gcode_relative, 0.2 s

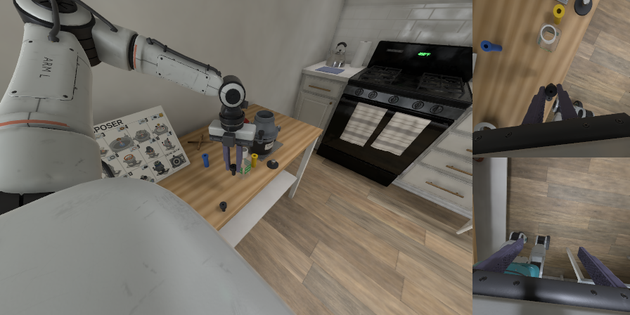R 312 -203 355, 0 0 -100, 0 -100 0, 128. L 398 341 169, 0 0 -100, 50 -86 1, 26. Base. Head 45 42. Camera 129 59 563, 53 52 -67, 71 -71 0

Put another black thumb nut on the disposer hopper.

T2 G91 G1 X21.8 Y19.2 Z37.9 A0.0 B0.0 C0.0 S0.0
